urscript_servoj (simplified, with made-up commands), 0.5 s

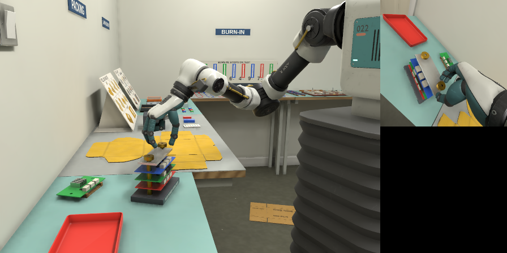R joints -2 47 125 32 -77 30, 428 -366 932, 0 1 -100, 100 -9 0, 36, tips 15 21 124, 24 72 125, 6 72 125, -10 40 66, -22 39 59. Torso joints 364. Base. Camera 757 499 1190, -42 -88 -22, -90 43 0
servoj([-0.0432, 0.8139, 2.1807, 0.5547, -1.3512, 0.5257])
rq_move(161)
set_thumb([0.015, 0.021, 0.124])
set_index([0.024, 0.072, 0.125])
set_middle([0.006, 0.072, 0.125])
set_ring([-0.010, 0.040, 0.066])
set_little([-0.022, 0.039, 0.059])
set_torso([0.364])
set_base([0.000, 0.000, 0.0000])

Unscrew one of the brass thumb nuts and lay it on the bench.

servoj([0.2436, 0.2018, 1.9913, -0.3566, -1.8360, 0.8574])
set_base([0.000, 0.000, -0.0001])
